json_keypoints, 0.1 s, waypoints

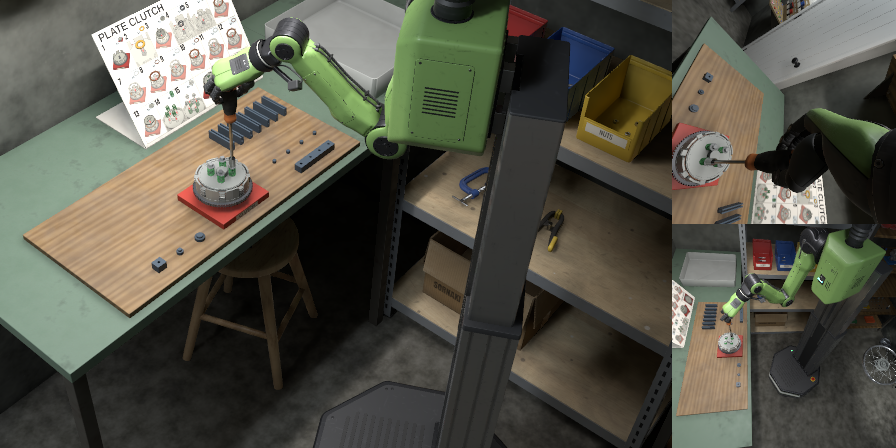R 499 -210 1161, 28 -46 -84, 86 51 0, 25, tips 14 26 124, 24 66 125, 6 65 125, -10 42 57. Base. Camera -8 1325 2317, 12 -72 -69, -98 -20 4
{"arm": {"points": [466.0, -154.5, 1261.6, 480.3, -221.6, 1160.6, 518.6, -198.7, 1160.7], "thumb": [14.4, 25.7, 124.0], "index": [24.0, 65.8, 125.4], "middle": [6.3, 64.8, 124.8], "ring": [-9.9, 41.6, 56.7]}, "base": [0.0, 0.0, 0.000]}

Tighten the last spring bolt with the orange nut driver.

{"arm": {"points": [483.8, -166.8, 1271.1, 485.7, -216.5, 1160.9, 514.0, -206.0, 1160.7], "thumb": [18.2, 57.9, 111.3], "index": [20.9, 48.3, 119.4], "middle": [5.6, 49.8, 118.3], "ring": [-9.8, 41.5, 56.7]}}
